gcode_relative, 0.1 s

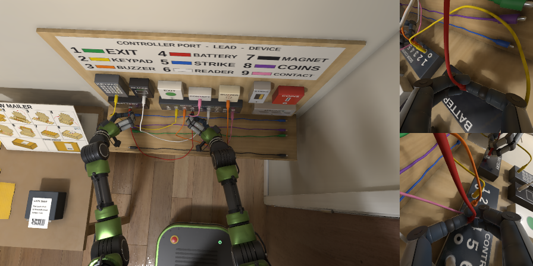R 718 39 122, 69 72 -6, -34 40 85, 0, tips 0 -7 126, 12 5 128, -12 12 132. L 718 282 118, 72 -60 -36, 37 76 -53, 0, tips 0 7 126, 12 -3 127, -12 -11 131. Base. Camera 394 -37 1268, 22 3 -98, 5 -100 -2

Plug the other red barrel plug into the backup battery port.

T1 G91 G1 X1.8 Y-0.1 Z-0.7
T1 M100 (index) 0.0 -1.2 0.3
T2 G91 G1 X1.8 Y0.3 Z-0.6
